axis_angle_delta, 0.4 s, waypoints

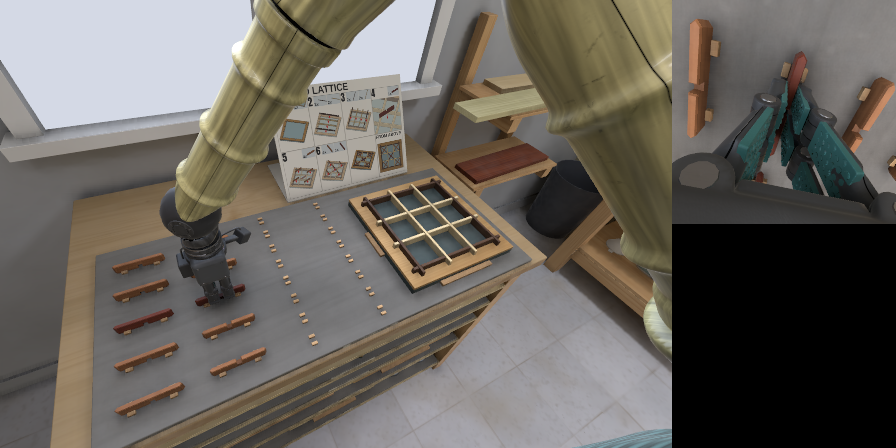R 666 99 39, 0 0 -100, -99 13 0, 7. Base. Camera 268 131 621, 54 -43 -72, -55 -83 8

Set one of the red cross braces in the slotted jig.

position: 0.0 0.0 1.2; gripper: 0.0
base: 0.0 0.0 0.0
